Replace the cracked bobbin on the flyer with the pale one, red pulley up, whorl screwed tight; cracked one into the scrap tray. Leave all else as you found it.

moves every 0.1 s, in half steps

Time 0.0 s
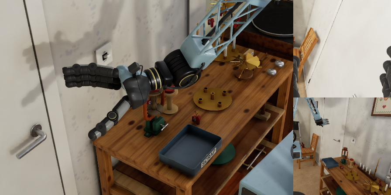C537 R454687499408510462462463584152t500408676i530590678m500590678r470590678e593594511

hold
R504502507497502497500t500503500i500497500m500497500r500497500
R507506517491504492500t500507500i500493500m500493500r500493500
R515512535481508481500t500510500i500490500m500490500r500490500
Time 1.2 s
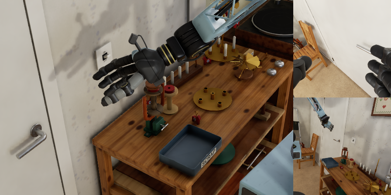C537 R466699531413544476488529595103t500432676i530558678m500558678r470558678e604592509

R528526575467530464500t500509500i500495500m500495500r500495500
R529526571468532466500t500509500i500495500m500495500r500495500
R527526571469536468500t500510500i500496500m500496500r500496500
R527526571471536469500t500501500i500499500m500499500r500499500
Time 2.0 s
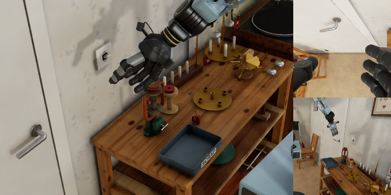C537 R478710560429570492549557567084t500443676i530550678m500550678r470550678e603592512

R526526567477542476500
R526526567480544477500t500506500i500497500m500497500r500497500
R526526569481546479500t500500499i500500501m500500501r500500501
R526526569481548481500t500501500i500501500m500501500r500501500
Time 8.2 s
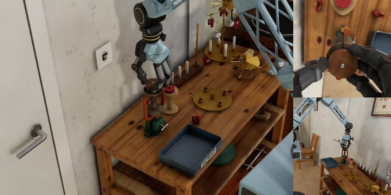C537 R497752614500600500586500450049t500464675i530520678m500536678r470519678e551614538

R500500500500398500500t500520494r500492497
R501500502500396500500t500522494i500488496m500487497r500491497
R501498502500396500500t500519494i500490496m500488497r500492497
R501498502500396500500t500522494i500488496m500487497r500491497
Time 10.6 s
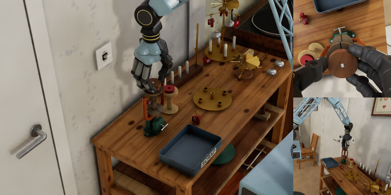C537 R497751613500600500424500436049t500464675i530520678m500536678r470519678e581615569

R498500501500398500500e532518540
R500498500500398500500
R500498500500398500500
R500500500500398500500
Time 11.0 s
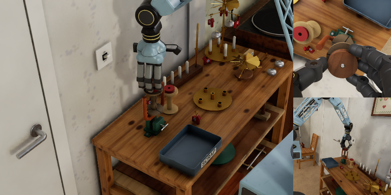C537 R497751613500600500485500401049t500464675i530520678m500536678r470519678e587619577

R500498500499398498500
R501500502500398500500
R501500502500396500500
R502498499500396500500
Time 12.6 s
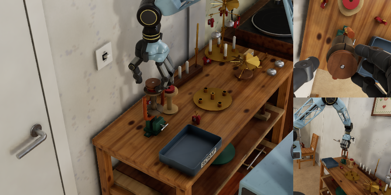C537 R497751614500600500593500464078t500446675i530531677m500547678r470531676e598629592

Rr500503502
Rm500498500
hold
hold
hold
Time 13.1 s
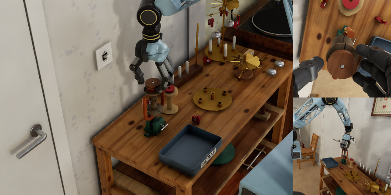C537 R497751614500600500593500464068t500453676i530533678m500545678r470533678e597629592

R500500500500538500500
R500500500500578500500e481476473
R499498498500600500500
R500498500500602500500
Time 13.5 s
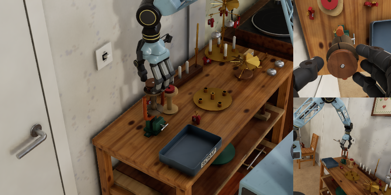C537 R497751613500600500563500423068t500453676i530533678m500545678r470533678e594625587

R500498500500602500500
R500498500500600500500
R500498500500600500500
R500500500500600500500
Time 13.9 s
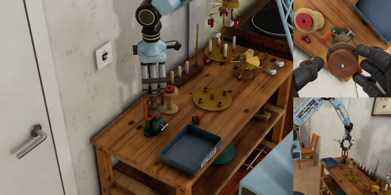C537 R497751614500600500498500400068t500453676i530533678m500545678r470533678e588620579

R500500500500600500500
R499500498500600500500
R500498500500602500500
R500500500500602500500
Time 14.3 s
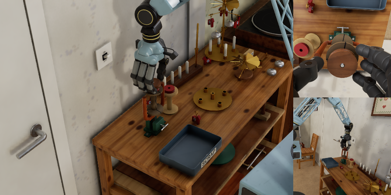C537 R497751614500600500433500426068t500453676i530533678m500545678r470533678e582616572

R500500500500600500500
R502500499500600500500e477492474
R500498500500600500500
R500498500500600500500
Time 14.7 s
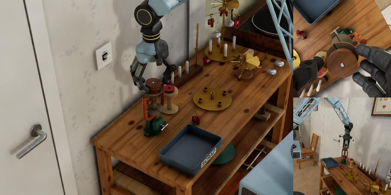C537 R497751614500600500401500487068t500453676i530533678m500545678r470533678e577614566

R499500498500600500500
R499500498500600500500
R500500500500602500500
R500498500500602500500
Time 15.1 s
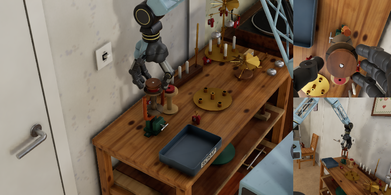C537 R497751614500600500416500555068t500453676i530533678m500545678r470533678e572612560

R500500500500600500500
R500500500500600500500
R500500500500600500500
R500500500500600500500
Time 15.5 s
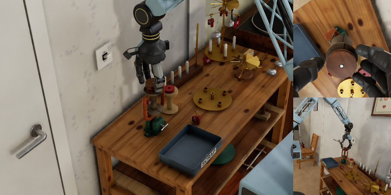C537 R497751614500600500463500593068t500453676i530533678m500545678r470533678e567612554

R500500500500600500500
R500500500500602500500
R499500498500602500500
R499500498500600500500e483500478
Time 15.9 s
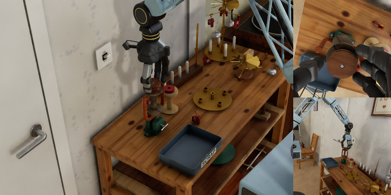C537 R496751613500600499541501591068t500453676i530533678m500545678r470533678e562612549

R500500500500600500500
R501500502500600500500
R500500500502600499500
R499500498502600499500
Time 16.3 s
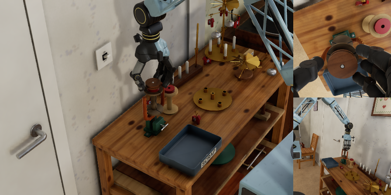C537 R496751613500600500590500543068t500453676i530533678m500545678r470533678e558612545

R501500497500600500500
R502500499500602500500
R500500500500602500500
R498500501500600500500
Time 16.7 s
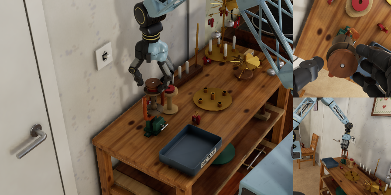C537 R496751613500600500596500474068t500453676i530533678m500545678r470533678e553613539

R500500500500600500500
R502500499500594500500
R500500500500562500500
hold
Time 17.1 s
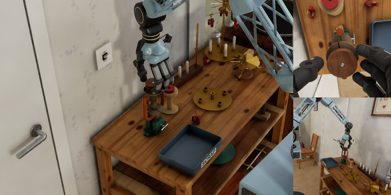C537 R496751613500600500569500428068t500453676i530533678m500545678r470533678e548615534

hold
hold
hold
Rt500514500i500493502m500489500r500494502
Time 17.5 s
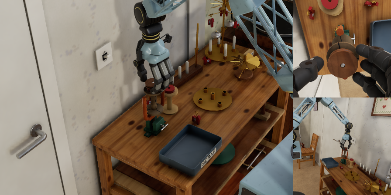C537 R496751614500600500570500428067t500454676i530532678m500545678r470533678e548615534

hold
Ri500492501m500489500r500493501
Rt500507500i500490499m500490500r500490500
Rt500510499i500489498m500488499r500490499
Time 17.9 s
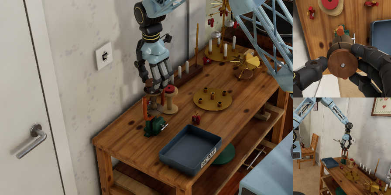C537 R496751614500600500570500428051t500463677i530524680m500538679r470525680e548615534

Rt500513498i500489498m500487498r500490499
Rt500517496i500488497m500485497r500490498
Rt500521495i500488497r500488497
Rt500524493i500486496r500487496
R500500500t500526492i500485495m500485497r500486495
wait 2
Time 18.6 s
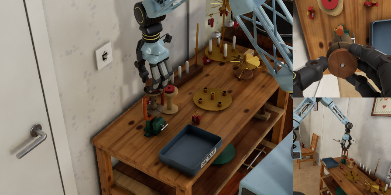C537 R497751613500600500570500428049t500464677i530520680m500536679r470517679e548615534

R500500500500462500500t500502499i500495498m500497499r500493499
R502500499500422500500r500492499
R503500501500400500500e533488531
R501500502500398500500t500502499i500496498m500498499r500491498
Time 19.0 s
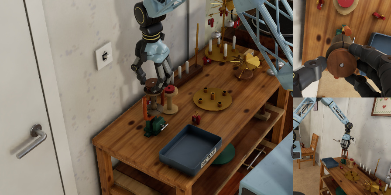C537 R497751613500600500593500463052t500461677i530520679m500536679r470516680e551613537

R501500504500398500500t500507498i500494498m500496499r500494497
R499500504500398500500t500517495i500489496m500491498r500489495
R499500504501398502500t500527492i500484494m500486497r500485494
R499498504501398502500t500529490i500483493m500485496r500484493
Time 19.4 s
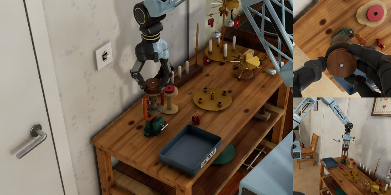C537 R497751613501600500597499524050t500462676i530520679m500535678r470515679e556612543

R499498504501398502500t500528491
R499498504500398500500
R499498504500400500500
R499498504501400502500
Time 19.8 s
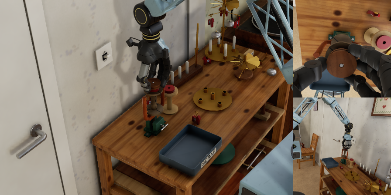C537 R497751613501600500558500581049t500462676i530519679m500534678r470514679e561612548

R499498504501398502500
R499498504500398500500
R497498505500398500500e529502531
R499498503500398500500
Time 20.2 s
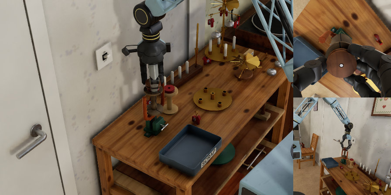C537 R497751614501600500484500599049t500462676i530519679m500534678r470514679e566612553

R499498503500398500500
R499498503500398500500
R499498503498400501500
R499498503498400501500
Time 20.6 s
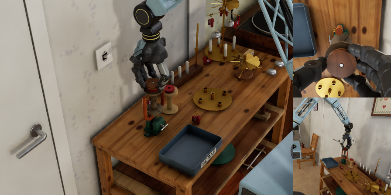C537 R497751614500600500424500564049t500462676i530519679m500534678r470514679e571612558

R499498503500398500500
R499498503500398500500
R499498503500398500500
R499498503500400500500
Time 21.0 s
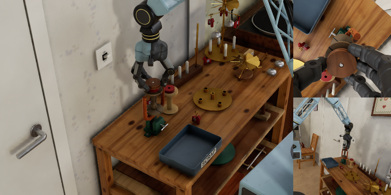C537 R496751614500600500400500499049t500462676i530519679m500534678r470514678e575613564

R499498503500400500500e531510536
R499498503500398500500
R501498502500398500500
R501498502500398500500
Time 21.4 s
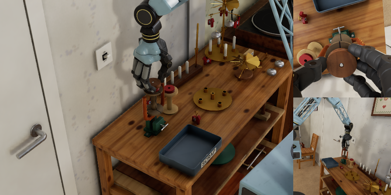C537 R496751613500600500419500442049t500462676i530519679m500534678r470514678e581615570

R501498502500400500500
R501498502500400500500
R501498502502400499500
R501498502502398499500
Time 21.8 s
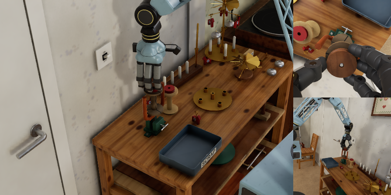C537 R496751613500600500484500401049t500462676i530519679m500535678r470514678e586618577

R501498504500398500500
R501498504500398500500
R501498504502398499500e532528542
R501498504502398499500
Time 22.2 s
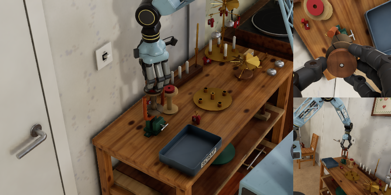C537 R496751613500600500552500415049t500462676i530519679m500535678r470514679e592623584

R501498504500400500500
R501498504500406500500
R501498504501438502500
R501498504501474502500
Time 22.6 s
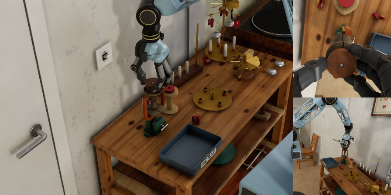C537 R497751613500600499592500460049t500462676i530519679m500535678r470514679e597629592

hold
R499498504502500499500
hold
hold
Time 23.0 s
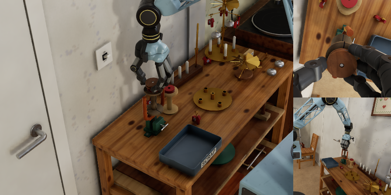C537 R497751613500600500593500462049t500462676i530519679m500535678r470514679e597629592

Rt500490500i500508500m500511500r500506499
Rt500485500i500506499
Rt500480499i500506498m500513500r500507498
Rt500490500i500507499m500507500r500506499
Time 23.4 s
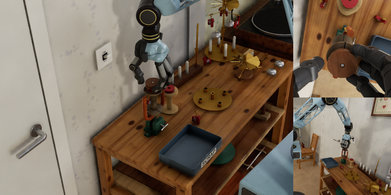C537 R496751613500600500593500462070t500451676i530525678m500545678r470520678e597629592

Rt500502500i500509501m500500501r500507499
Rt500508500i500506501m500496500r500509500
Rt500508500i500502501r500512501
Rr500509502
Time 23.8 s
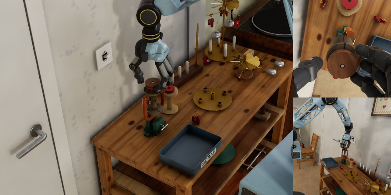C537 R497751614500600500592500462067t500453675i530532678m500544678r470530677e597629592

Rt500501500m500499500r500503501
Ri500501500m500501500
Ri500501500r500498500
Rt500499500
hold
R500500500500522500500
